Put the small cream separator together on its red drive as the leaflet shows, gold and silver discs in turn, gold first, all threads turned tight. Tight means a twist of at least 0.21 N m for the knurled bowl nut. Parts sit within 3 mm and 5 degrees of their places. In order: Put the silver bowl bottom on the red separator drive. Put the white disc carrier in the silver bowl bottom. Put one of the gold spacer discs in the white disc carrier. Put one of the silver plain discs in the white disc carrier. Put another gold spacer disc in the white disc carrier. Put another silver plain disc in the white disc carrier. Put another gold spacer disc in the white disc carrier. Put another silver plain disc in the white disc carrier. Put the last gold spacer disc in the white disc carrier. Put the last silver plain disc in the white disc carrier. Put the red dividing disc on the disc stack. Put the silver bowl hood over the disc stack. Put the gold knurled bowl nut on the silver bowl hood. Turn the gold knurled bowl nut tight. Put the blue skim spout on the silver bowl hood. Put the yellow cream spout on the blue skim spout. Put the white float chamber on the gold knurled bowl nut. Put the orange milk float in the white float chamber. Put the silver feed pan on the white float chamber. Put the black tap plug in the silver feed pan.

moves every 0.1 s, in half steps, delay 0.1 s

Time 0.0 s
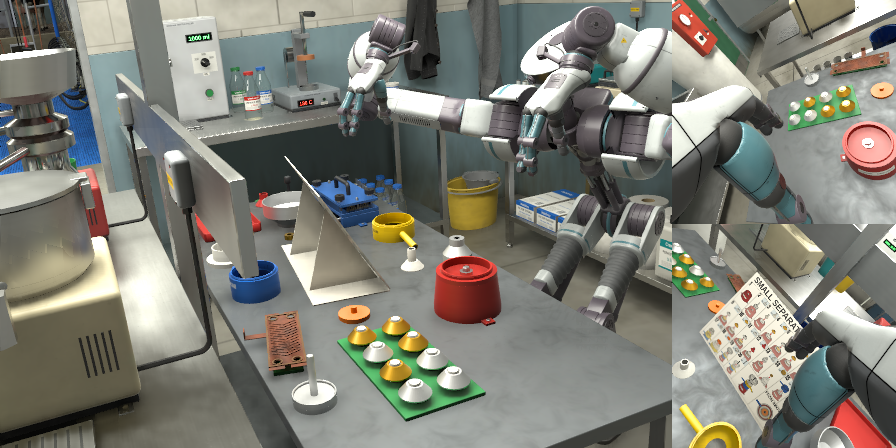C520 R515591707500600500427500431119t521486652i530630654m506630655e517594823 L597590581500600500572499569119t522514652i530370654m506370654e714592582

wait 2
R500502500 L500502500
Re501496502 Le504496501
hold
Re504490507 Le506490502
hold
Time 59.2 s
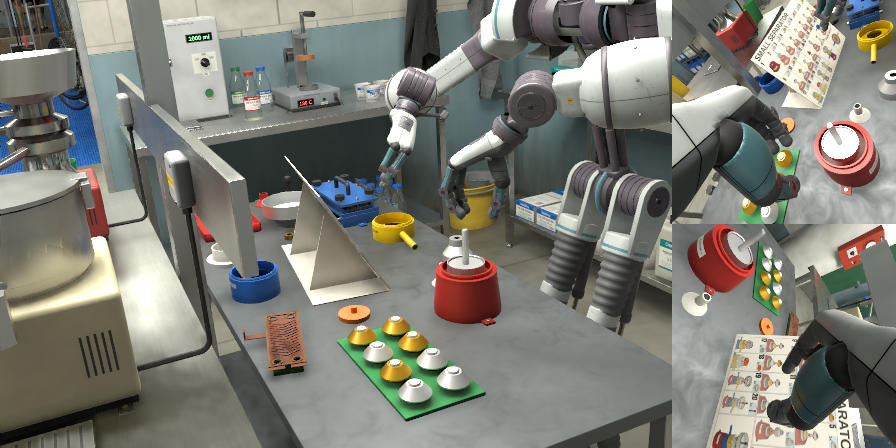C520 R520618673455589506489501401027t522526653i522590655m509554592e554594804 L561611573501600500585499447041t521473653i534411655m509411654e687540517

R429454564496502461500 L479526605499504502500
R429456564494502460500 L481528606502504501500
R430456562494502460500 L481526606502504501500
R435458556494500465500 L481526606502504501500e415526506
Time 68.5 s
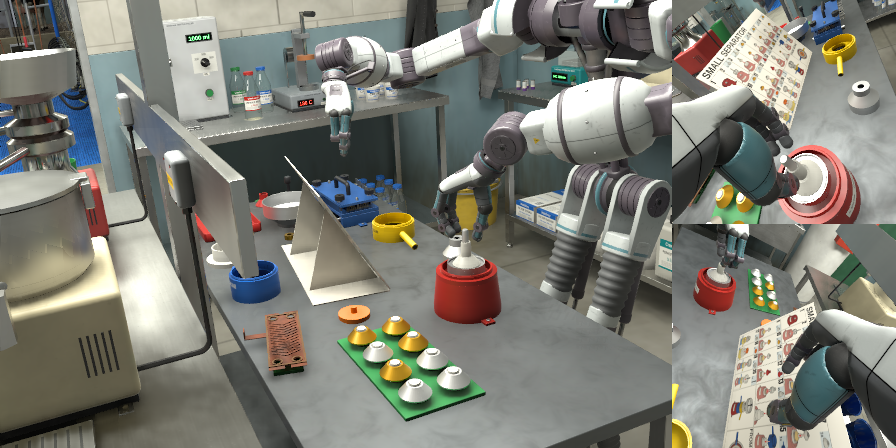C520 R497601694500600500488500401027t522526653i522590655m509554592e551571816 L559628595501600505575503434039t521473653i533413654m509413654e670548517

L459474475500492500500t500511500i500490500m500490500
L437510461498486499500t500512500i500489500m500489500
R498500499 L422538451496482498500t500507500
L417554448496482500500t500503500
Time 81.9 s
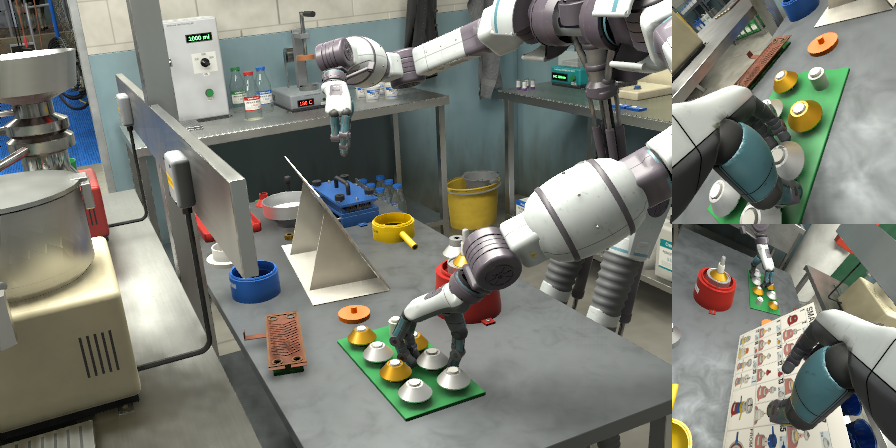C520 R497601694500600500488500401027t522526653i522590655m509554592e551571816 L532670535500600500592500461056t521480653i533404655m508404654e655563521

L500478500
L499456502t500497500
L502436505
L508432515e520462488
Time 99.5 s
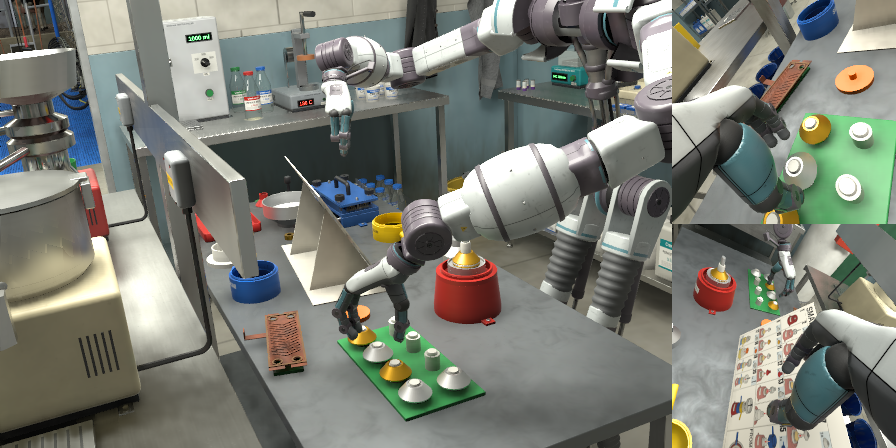C520 R497601694500600500488500401027t522526653i522590655m509554592e551571816 L507660545500600500592499461068t521486653i534398655m509398654e633563526

L500536500
L500528500
L500522500
hold
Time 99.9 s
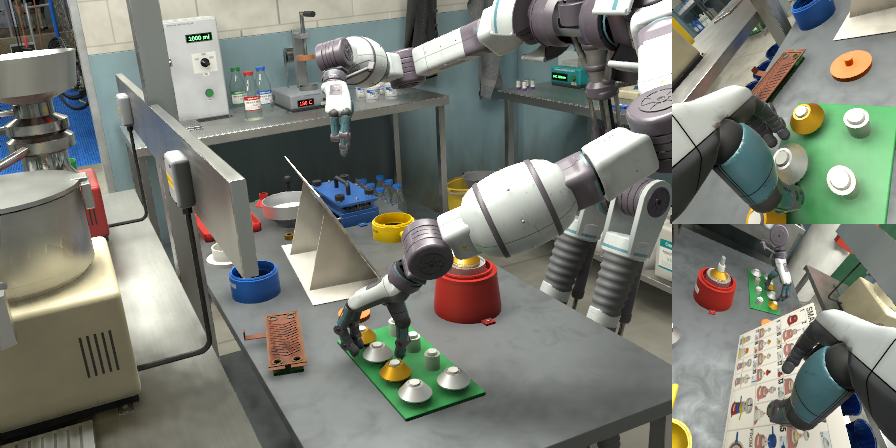C520 R497601694500600500488500401027t522526653i522590655m509554592e551571816 L507669545500600499592499460068t521486653i534398655m509398654e632568528

L500504500
hold
hold
Lt500497500i500502500m500502500
Lt500493500i500505500m500505500
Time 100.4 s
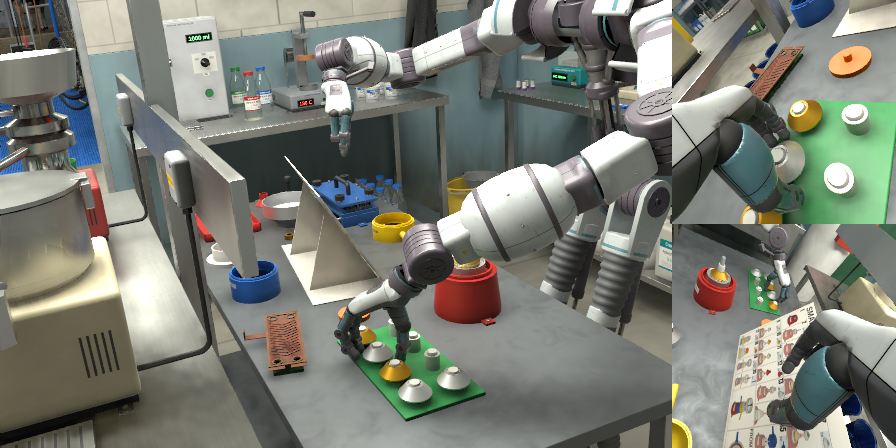C520 R497601695500600500488500401027t522526653i522590655m509554592e551571816 L507670545500600499592499461068t521486653i534398655m509398654e632569529

L500500500t500494500
Lt500495500i500505500m500505500
Lt500496500i500505500m500505500
Li500505500
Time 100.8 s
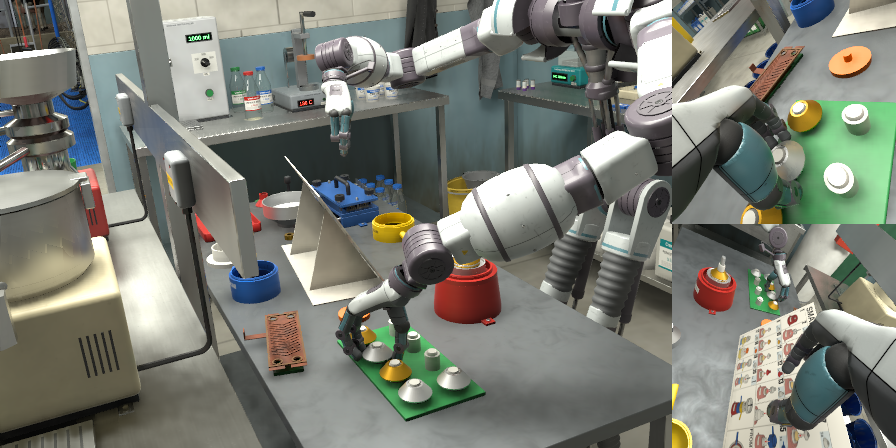C520 R497601695500600500488500401027t522526653i522590655m509554592e551571816 L507670545500600499592499461056t522480653i534403655m509403654e632569529

Lt500499500i500501500m501500500
Lt500498500m500499500
hold
Lt500496500i500502500m500502500
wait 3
L500478500
L502454501
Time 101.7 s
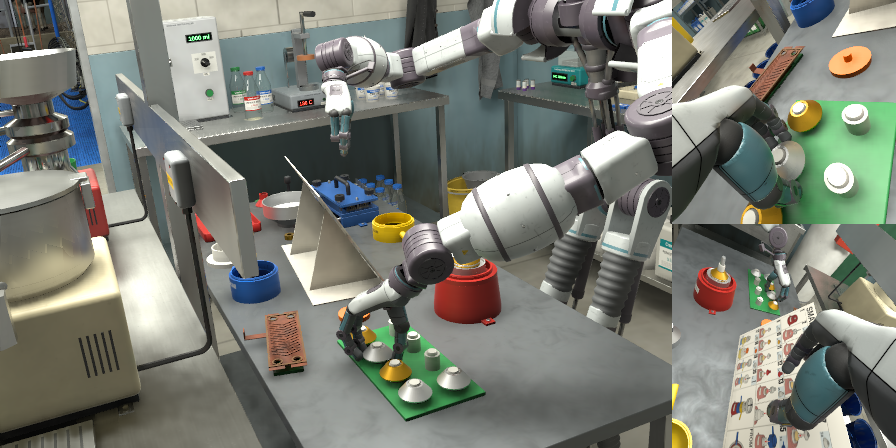C520 R497601695500600500488500401027t522526653i522590655m509554592e551571816 L507670545500600499592499461055t521480653i534404655m509405655e632569529

L506432506e517458482
L516428516e525454479
L535428535500506500500e539456478
L555436553500512500500e551462478
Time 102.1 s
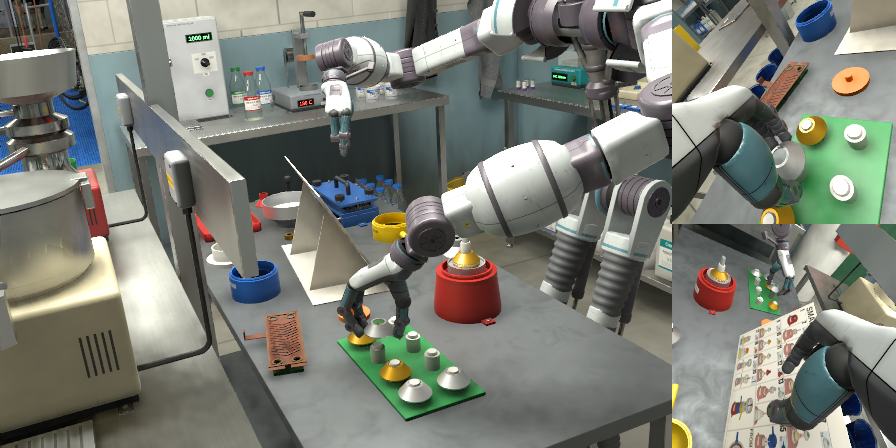C520 R497601694500600500488500401027t522526653i522590655m509554592e551571816 L509656547500600499592500460055t521480653i534404655m509405655e635561525

L567442561500514500500e555464478
L568444564503512499500e554468479
L567442566503512499500
L567442566501514498500
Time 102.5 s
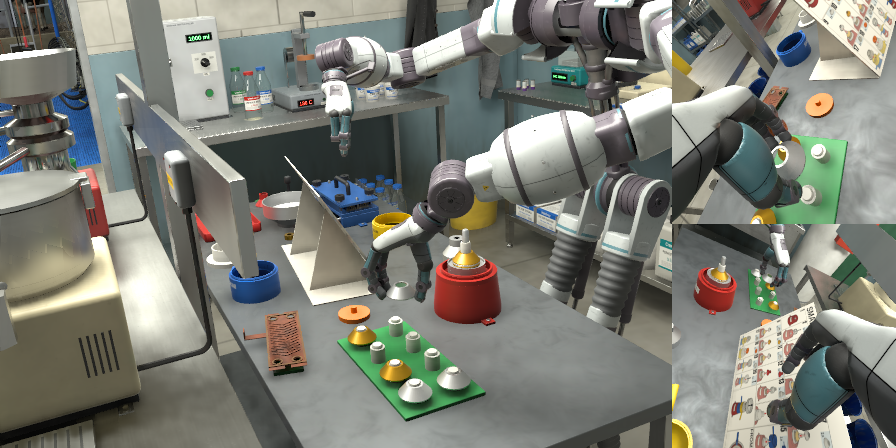C520 R497602694500600500488500401027t522526653i522590655m509554592e551571816 L522643560499600499588500452055t521480653i534404655m509405655e647553521

L567442566501514498500
L567442566502512496500
L569442565501512498500t501497500e543472492
L568442564503514499500e541472492
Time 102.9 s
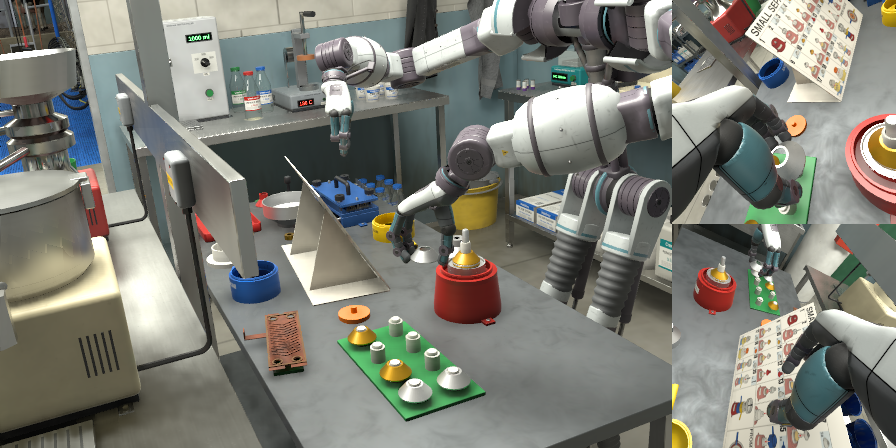C520 R497601695500600500488500401027t522526653i522590655m509554592e551571816 L536631574499600499583500444055t521480653i534404655m509405655e658548518

L567440566503514499500e540476494
L567446566502512496500e536482497
L565460565501512498500e530486498
L562482558501512498500
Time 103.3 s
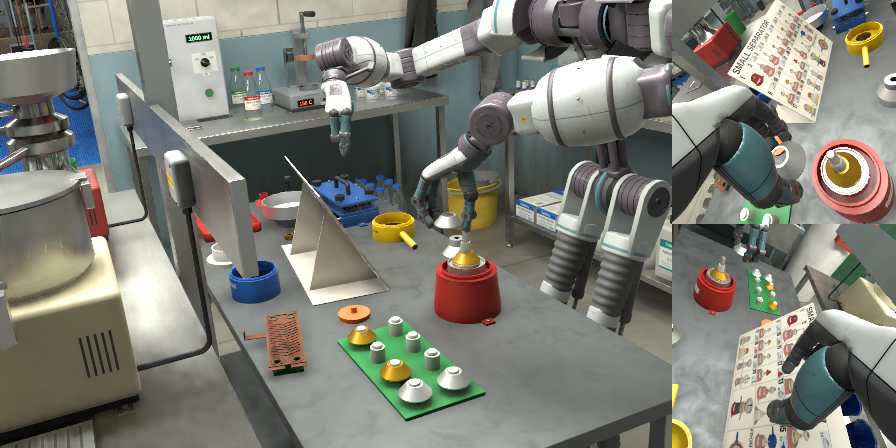C520 R497601695500600500488500401027t522526653i522590655m509554592e551571816 L550619587499600499578500437055t522480654i534404655m509405655e666543517

L546516545
L525538525
L510550510
L504550502
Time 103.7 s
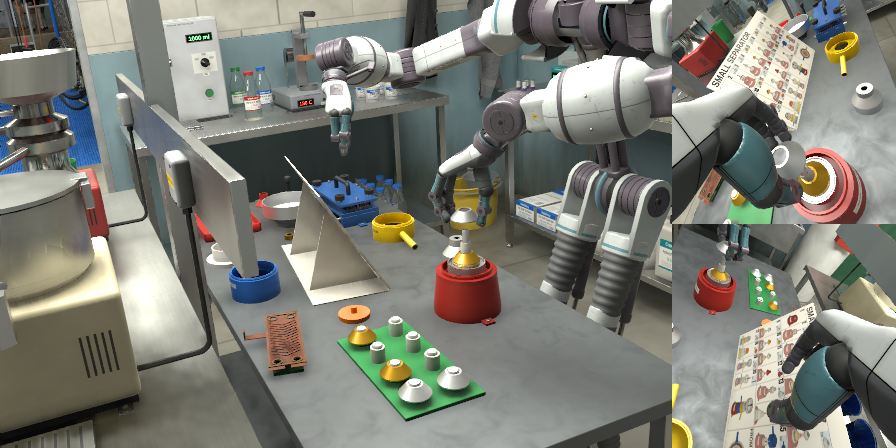C520 R497601695500600500488500401027t522526653i522590655m509554592e551571816 L559623595499600499575500434055t522480654i534404655m509405655e670544517

L500550500
L500550500
L500546500
L500536500e490508501
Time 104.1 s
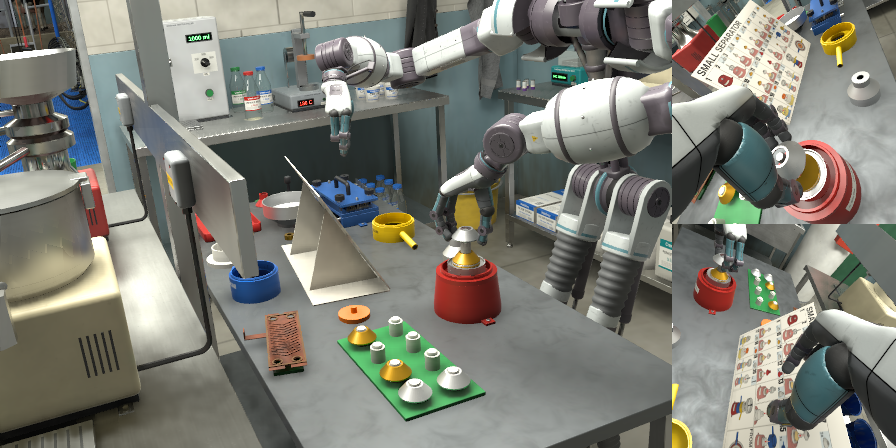C520 R497601695500600500488500401027t522526653i522590655m509554592e551571816 L559634595500600499575500434055t522480654i534404655m509405655e669548517

L500522500
hold
L500500500
hold
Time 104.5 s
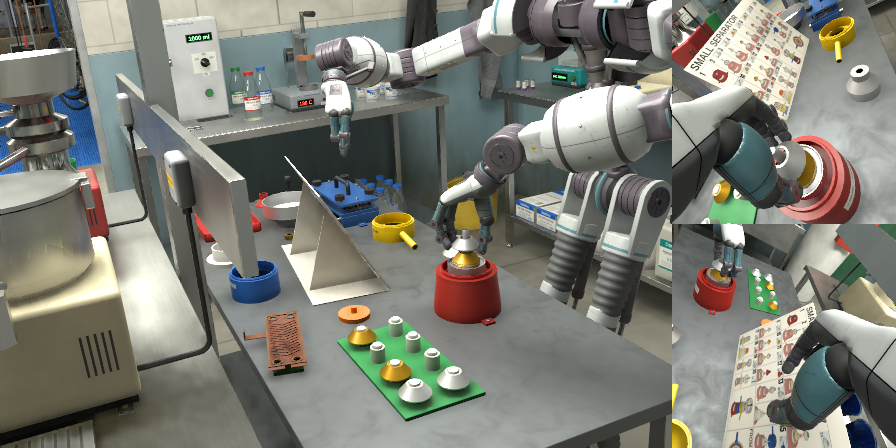C520 R497601694500600500488500401027t522526653i522590655m509554592e551571816 L559637595500600499575500434055t522480654i534404655m509405655e667549517

hold
L500502500496500500500
L497506501494500499500
L499510502
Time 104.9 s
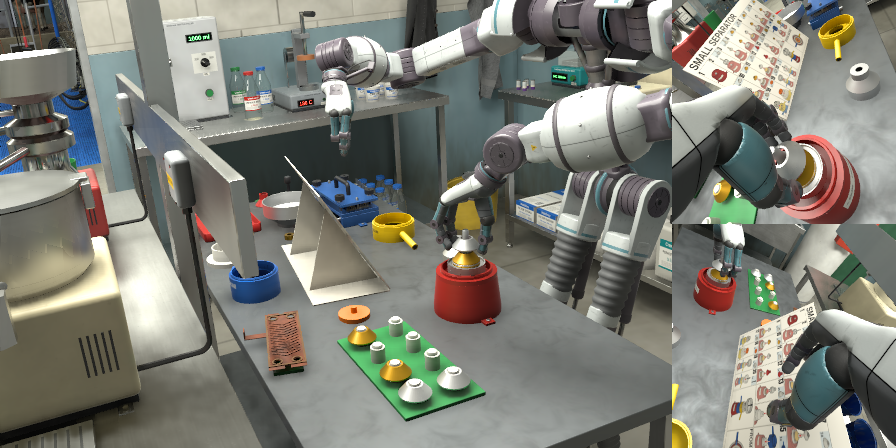C520 R497601694500600500488500401027t522526653i522590655m509554592e551571816 L559638595500600498575499434055t522480654i534404655m509405655e667549517

L499516502
L500518500
L500520500
L500520500
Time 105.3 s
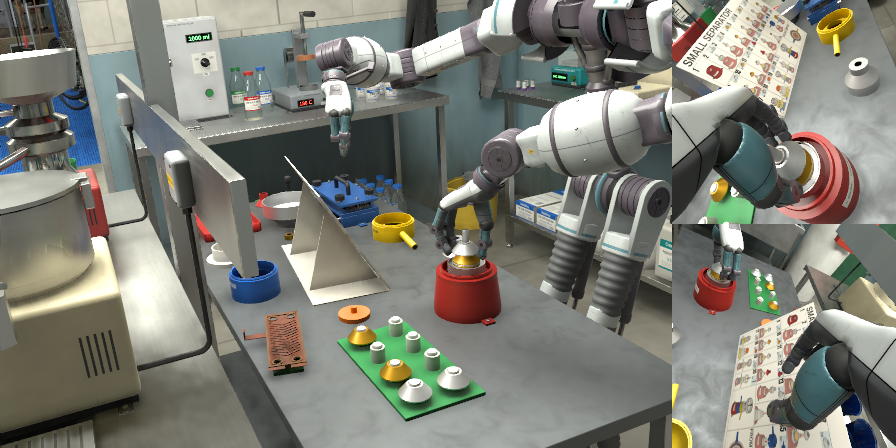C520 R497601695500600500488500401027t522526653i522590655m509554592e551571816 L559641595500600497575498434055t522480654i534404655m509405655e666550517

L500520500
L500512500
hold
hold
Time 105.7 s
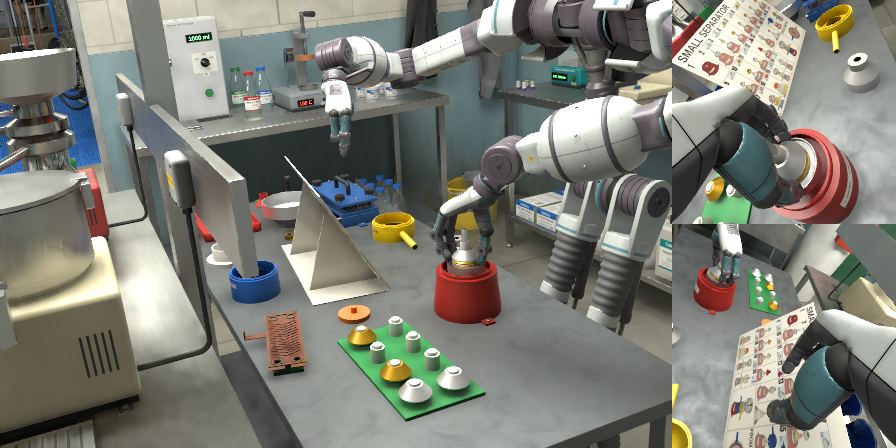C520 R497601695500600500488500401027t522526653i522590655m509554592e551571816 L559644596500600497575498434055t522480654i534404655m509405655e665552518

hold
Lt500499500i500501500m500501500
Lt500501500i500499500m500499500
L500496500
L500478500t500501500i500499500m500498500
L500456500t500501500i500498500
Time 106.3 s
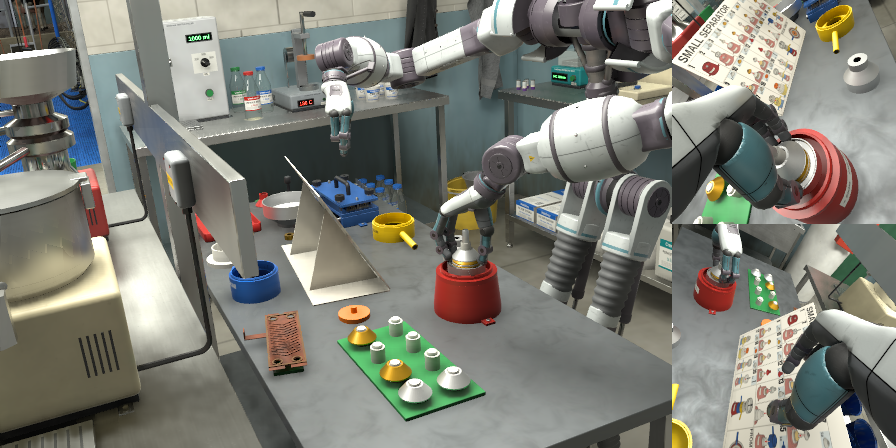C520 R497602694500600500488500401027t522526653i522590655m509554592e551571816 L559643595500600497575498434057t522481654i534403655m509404655e665552518

L500430500t500503500i500496500m500497500
L498412499t500506500i500494500m500494500e511464497
L488412493500498500500e505462496
L474428486500496500500
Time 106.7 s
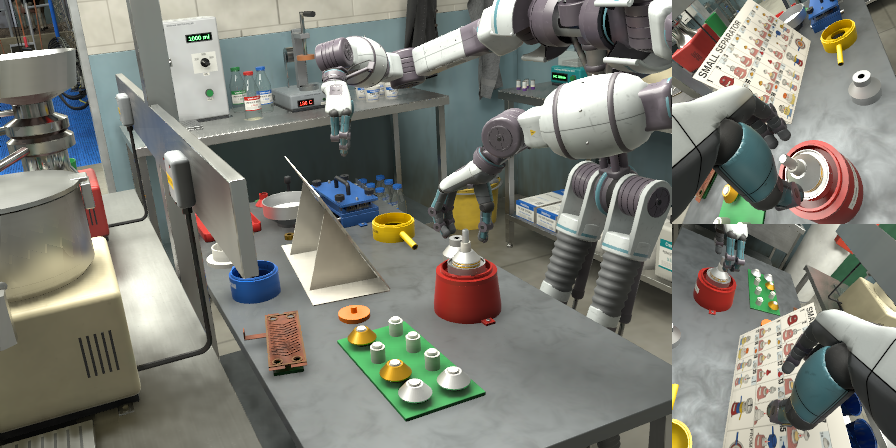C520 R497601694500600500488500401027t522526653i522590655m509554592e551571816 L558628595500600497575498434066t522485654i534398655m509399655e668547517

L449474472501492498500
L423512458503488499500
L410540451503486499500
L410544451502486501500e441516509
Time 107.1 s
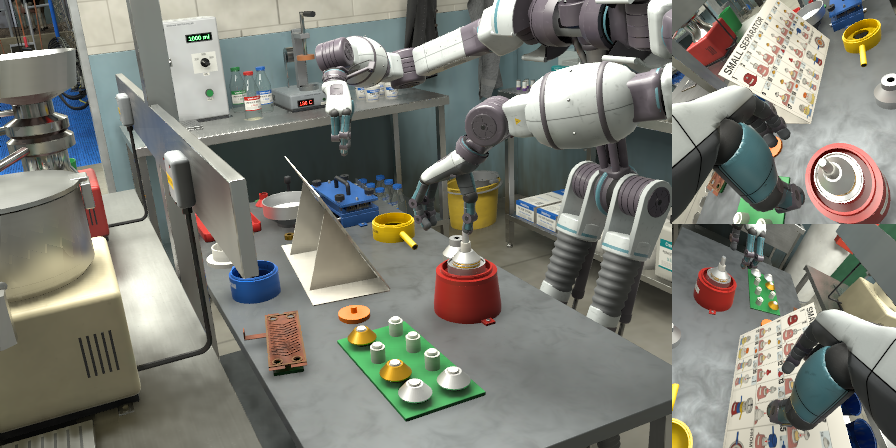C520 R497601695500600500488500401027t522526653i522590655m509554592e551571816 L547624589501600498579498439069t522487654i534397655m509397655e663545517

L412540452499486502500
L415538451499486502500
L415542451501486503500
L413542451501486503500e441522516
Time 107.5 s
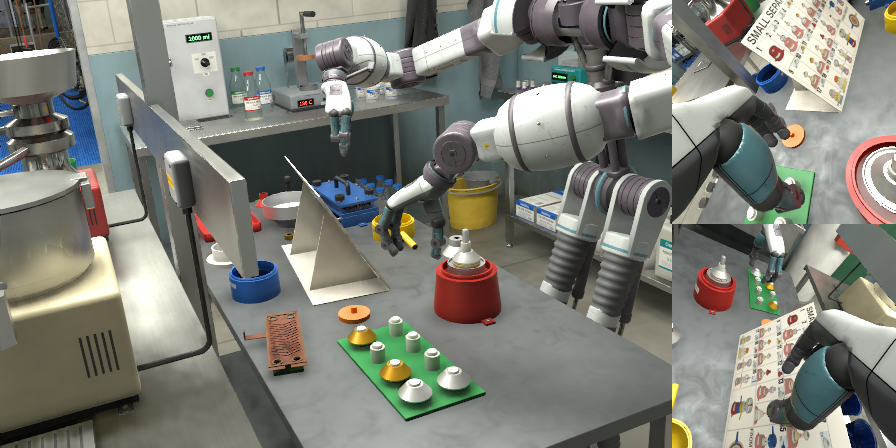C520 R497601695500600500488500401027t522526653i522590655m509554592e551571816 L528633579501600499585498447069t522487654i534397655m509397655e650549519

L411542450501486503500e438518518
L413540451499488502500
L418540453499488502500
L423536458501488503500
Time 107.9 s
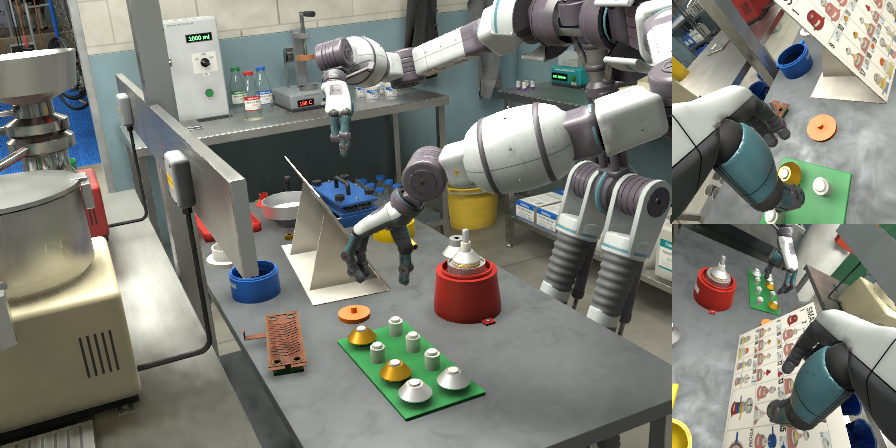C520 R497601694500600500488500401027t522526653i522590655m509554592e551571816 L510641568501600500589499455069t522487654i534397655m509397655e637553523

L438528467500490504500
L459522475498492504500e467510514
L478512486
hold
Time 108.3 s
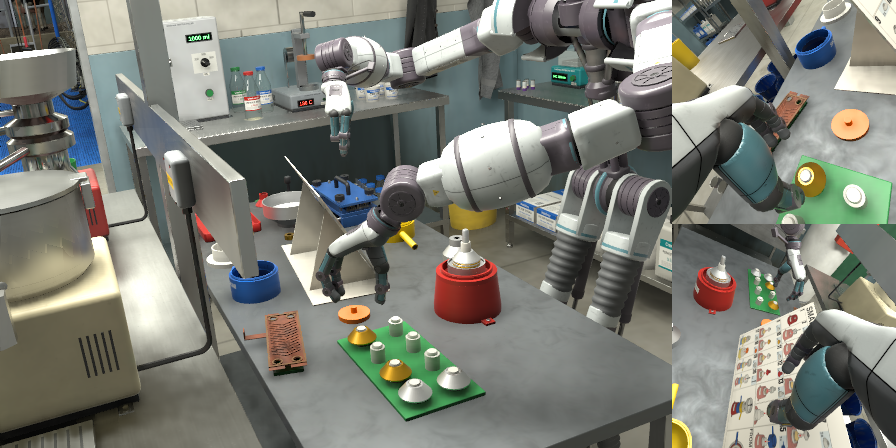C520 R497602694500600500488500401027t522526653i522590655m509554592e551571816 L499647562500600501592500461069t522487654i534397655m509397655e628558527

hold
L502502501500500500500
hold
L500500500
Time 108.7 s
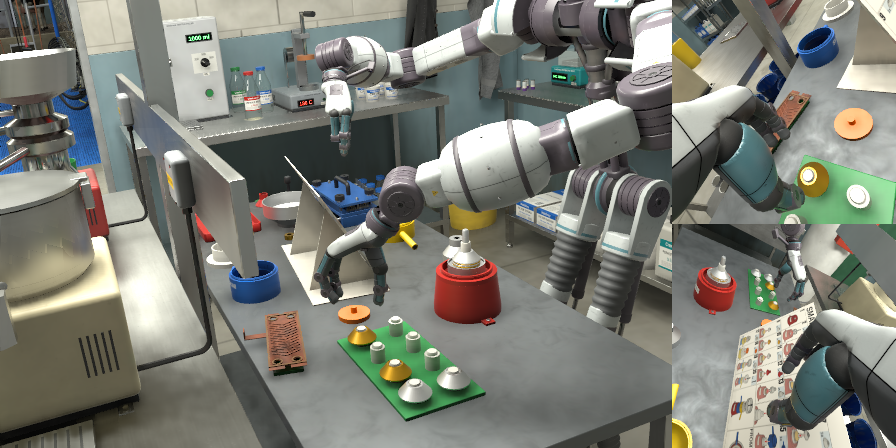C520 R497601695500600500488500401027t522526653i522590655m509554592e551571816 L498647562500600500592500461069t522487654i534397655m509397655e627558528

L500502500
L502518501
L505536503
L505554503498500499500
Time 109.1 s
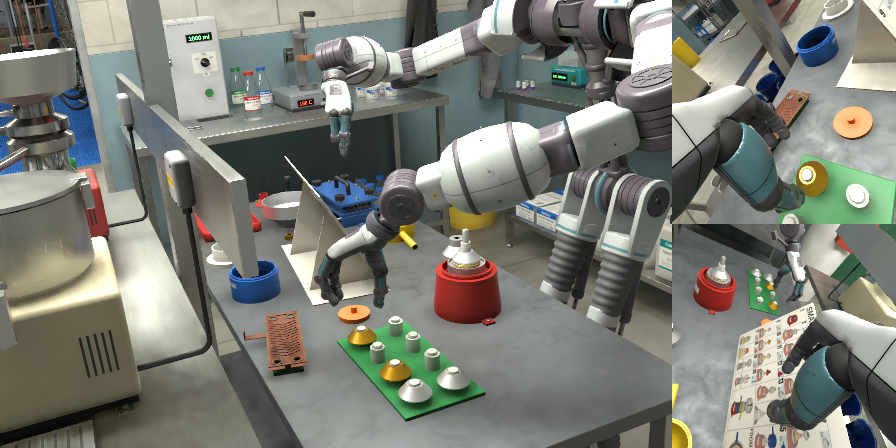C520 R497601695500600500488500401027t522526653i522590655m509554592e551571816 L499650562500600500592500461069t522487654i534397655m509397655e627559528

L504560502
L504562502e490524510
L502554501
L500544500
